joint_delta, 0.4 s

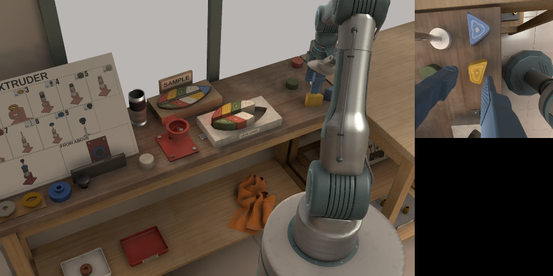R joints 57 29 102 0 49 -103, 328 -452 80, 0 0 -100, -72 69 0, 44. Torso joints 87. Base. Camera -193 740 1049, 45 -56 -69, -77 -64 2

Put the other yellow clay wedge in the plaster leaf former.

R499523511500467491500 B500500500
